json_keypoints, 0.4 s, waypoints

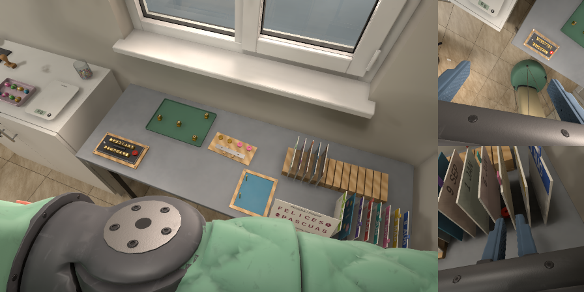R 213 -814 840, 82 -26 -51, -30 -95 0, 15. L 678 423 1416, 0 0 -100, 0 -100 0, 110. Base. Camera 46 -337 1783, 52 7 -85, 7 -100 -4
{"right": {"points": [114.9, -783.0, 901.0, 218.6, -797.5, 839.8, 207.9, -831.0, 839.8]}, "left": {"points": [678.2, 422.5, 1536.5, 677.9, 357.5, 1416.4, 677.9, 487.5, 1416.5]}, "base": [0.0, 0.0, 0.000]}

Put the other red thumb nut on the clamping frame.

{"right": {"points": [112.0, -779.6, 893.1, 217.9, -796.5, 836.5, 206.9, -829.9, 836.8]}, "left": {"points": [677.8, 422.7, 1536.5, 677.7, 357.6, 1416.5, 677.7, 487.6, 1416.5]}}
